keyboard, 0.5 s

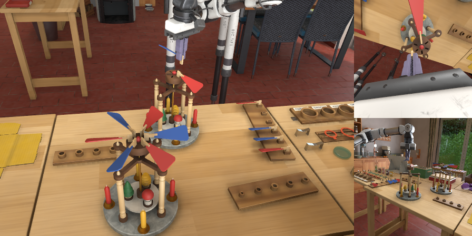R 30 402 886, -2 100 3, -72 0 -69, 3. Base. Camera 703, 3 59 80, 100 -5 0

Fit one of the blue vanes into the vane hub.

> a30 f19 s3 e2 x3
